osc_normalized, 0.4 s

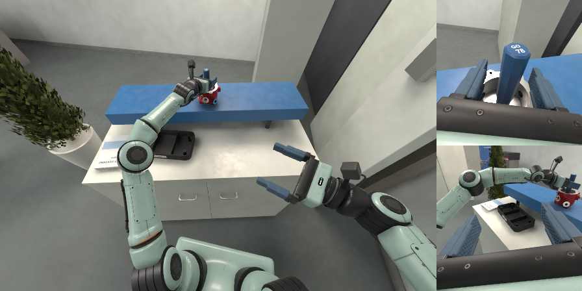R 251 -74 1271, 37 93 -7, 92 -35 20, 94. L 730 211 1196, 95 -19 -24, -19 -98 0, 65. Camera 28 15 1615, 59 12 -80, 20 -98 0

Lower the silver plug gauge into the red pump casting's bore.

[0.000, 0.000, 0.000, 0.000, 0.000, 0.000, -1.00, -0.394, 0.076, 0.146, 0.000, 0.000, 0.000, -0.39]
